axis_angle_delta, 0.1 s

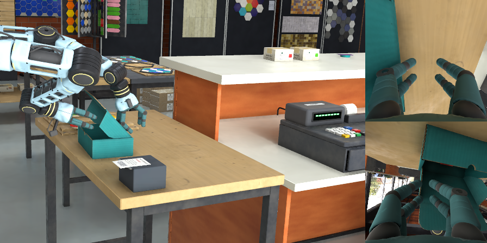R 425 -87 118, 92 1 -38, -8 98 -16, 12, tips 19 -15 131, 19 13 131, -19 15 131, -19 -14 131. L 635 -2 65, 38 0 -93, 93 -2 38, 38, tips 19 27 131, 19 -27 131, -19 -28 132, -19 27 131. Base. Camera -172 -1875 581, 46 85 -24, 88 -47 4

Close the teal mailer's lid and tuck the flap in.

right position: -2.5 2.5 2.4; rotation: -0.88 0.13 0.47 24.7; gripper: 1.5; thumb: 0.0 0.0 0.0; index: 0.0 0.2 0.0; middle: 0.0 0.1 0.0; ring: 0.0 -0.2 0.0
left position: 0.0 0.0 0.0; gripper: 3.8; index: 0.0 -0.1 0.0; middle: 0.0 0.1 0.0; ring: 0.0 0.0 -0.1
base: 0.0 0.0 0.0
